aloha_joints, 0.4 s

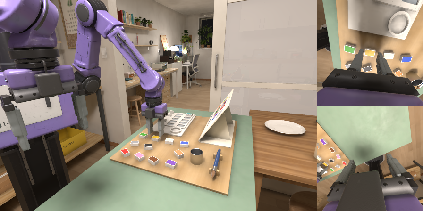R joints 135 12 62 81 104 103 -156, 489 -15 229, 0 0 -100, 0 -100 0, 94. L joints 159 0 -19 125 21 -42 -89, 395 352 48, 0 1 -100, 96 28 0, 40. Torso joints 674. Base. Camera 846 -93 371, -66 69 -31, 73 68 -5
[2.782, 0.000, -0.333, 2.186, 0.374, -0.725, -1.559, 0.43, 2.364, 0.207, 1.085, 1.412, 1.819, 1.791, -2.728, 1.00, 0.674, 0.000, 0.000, 0.000]

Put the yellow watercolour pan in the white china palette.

[2.766, 0.013, -0.332, 2.188, 0.372, -0.699, -1.575, 0.43, 2.363, 0.205, 1.085, 1.410, 1.819, 1.792, -2.729, 1.00, 0.674, 0.000, 0.000, 0.000]
